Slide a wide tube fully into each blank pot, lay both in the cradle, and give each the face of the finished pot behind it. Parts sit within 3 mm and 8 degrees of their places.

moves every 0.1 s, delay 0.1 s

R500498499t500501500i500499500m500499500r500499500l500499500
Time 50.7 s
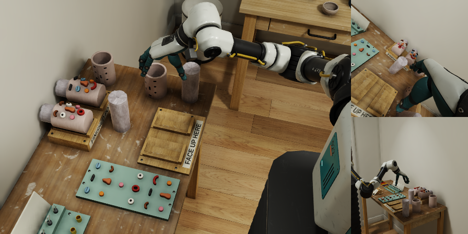C552 R495716458500600500401500517096t515488623i521606624m504606625r487607622l472604602e590705458

R501499500500502500500t500512501i500488501m500488500r500488500l500491505
R502501503500505499500t500509501i500490501l500492504
R504503508499510498500t500507501m500490500r500490500
R506505513499515498500m500501500l501497501
R508506516499518497500t500509501i500496501m500499500
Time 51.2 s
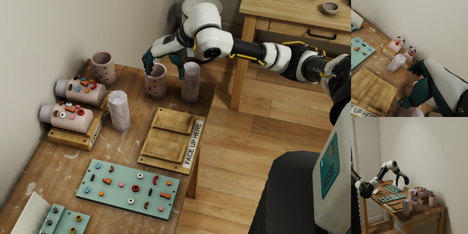C552 R497717461502600498404502527081t515498625i521595625m504594625r488594622l473593608e591705458

R508507517499519497500t500503500i500497500m500498500
R508506517499519497500t500507501i500496501m500496500
R509506516499519498500t500497500i500502500m500499500l499503499
R509506515500520498500t500507500i500498500m500498500
R510505515500520499500t501514499i500493500m500496500
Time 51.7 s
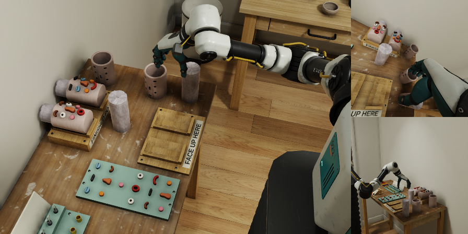C552 R501722471505600495419507558074t515503625i521592626m504592625r488593622l473592608e592706457

R510504515501519499500t501519499i500491500m500495500
R511504516501519499500t500491499i500503499m500502500
R511504515501519499500
R512504515501519500500
R512503514502519500500
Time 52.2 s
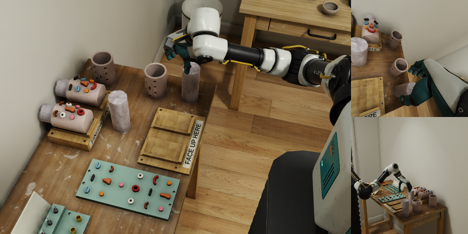C552 R507725479504600494445507583072t515504625i521591625m504592625r488593622l472594608e593708456

R513502514503520501500
R513502513503519501500
R513502513503519501500
R512505512503518501500
R511510510503516501500
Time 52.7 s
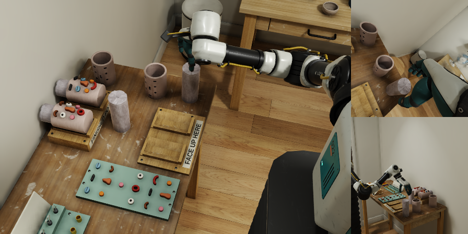C552 R514727487501600497477503597075t515502624i521592625m504592625r488593622l472594608e594708456

R508514507503512500500
R504516504
R501512500500502500500
R500505499
hold
